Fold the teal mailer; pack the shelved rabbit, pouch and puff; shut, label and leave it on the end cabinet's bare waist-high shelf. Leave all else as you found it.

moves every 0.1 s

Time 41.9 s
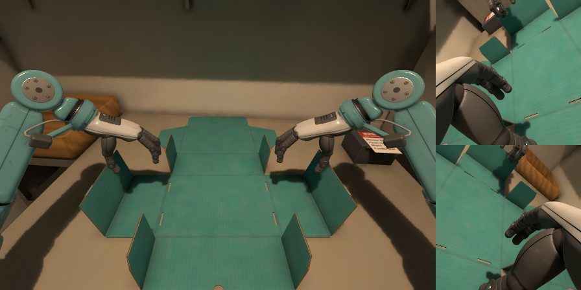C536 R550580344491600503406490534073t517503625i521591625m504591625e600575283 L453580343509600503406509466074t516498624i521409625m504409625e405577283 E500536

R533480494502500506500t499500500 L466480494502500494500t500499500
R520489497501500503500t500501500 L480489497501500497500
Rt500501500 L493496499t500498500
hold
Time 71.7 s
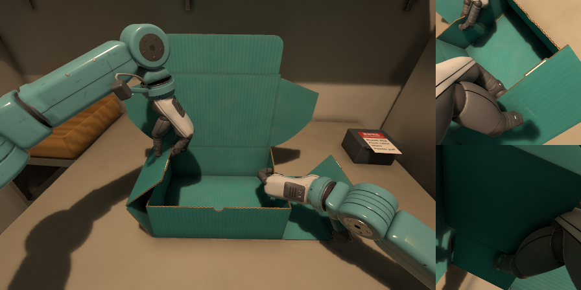C536 R537594347501540591400497503000t517539625i521552626m505553624e612592257 L471573342453588497412453494000t515462624i520448625m504447625e424541299 E500536

hold
Lt501494498i500504498m500502499
L501500501t499500500i500501500m500501500
L501499501t500501500i500499500m500499500
Lt500501500i500499500m500498500
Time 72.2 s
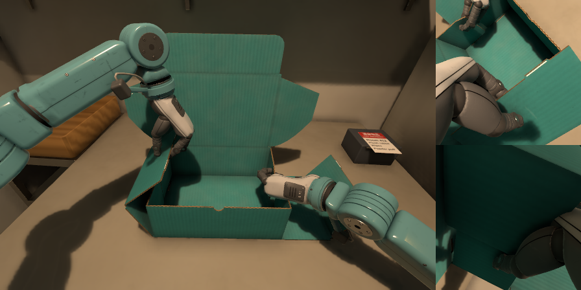C536 R537593347501540591400497503000t517539625i521552626m505553624e612592257 L471572342453588497412453494002t514464625i521447626m504446625e424541299 E500536

L501499501t500501500i500498500m500497500
Lt500502500i500497500m500497500
L501499501t500508500i500489500m500491500
L500499501t501515499i500484500m500487500
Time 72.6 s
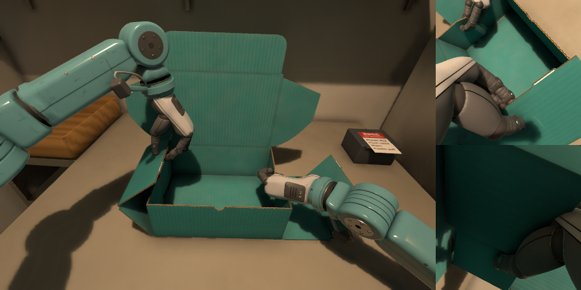C536 R537593347501540592400497502000t517539625i521552626m505553624e612592257 L471572342453588497412453494015t514470625i521440626m503439625e424541299 E500536

L500499501t501521498i500482500m500486500
L500499501t501525497i500482500m501484500
L501499501t501527497i500482500m501483500
L500499500t501527496i500482500m500481500
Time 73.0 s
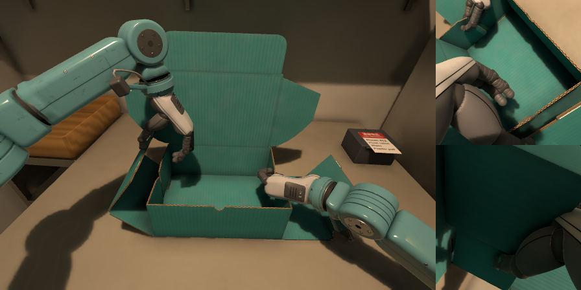C536 R537593347501540592400497502000t517539625i521552626m505553624e612592257 L471571342453588497412453494060t515496623i521420626m504422625e424540299 E500536

L492497500500500496500t500512501i500484500m500482500
L482494500500500492500t499499503
L473491500500500487500t499493503
L468489500501500483500
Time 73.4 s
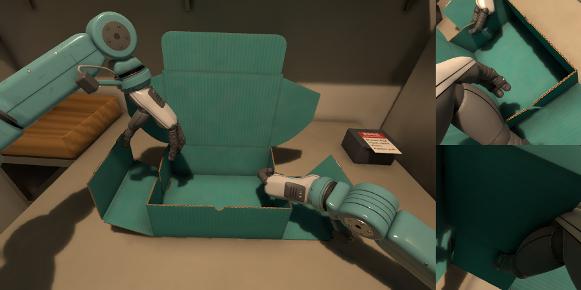C536 R537593347501540592400497502000t517539625i521552626m505553624e612592257 L463568341467594498406466494085t515504624i521404626m504404625e416542297 E500536

L467490500501500481500t500497500
L468494501501500481500
L469497502501500481500
L469498502501500481500
